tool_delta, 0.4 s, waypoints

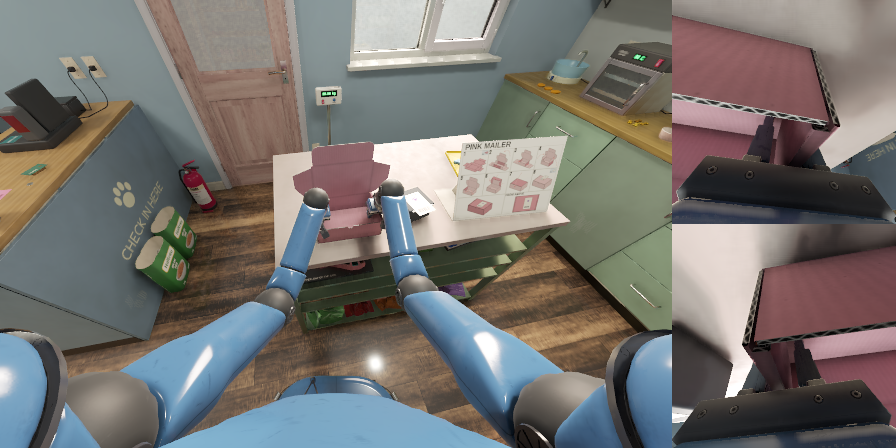R 154 673 621, -8 91 41, -98 1 -22, 30. L -78 672 578, -8 91 41, -98 0 -19, 30. Base. Head 0 50. Camera 1559, 0 77 64, 100 0 0

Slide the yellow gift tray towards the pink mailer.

R465497408500499505500 L465502407500500500500 B500500500 E500500
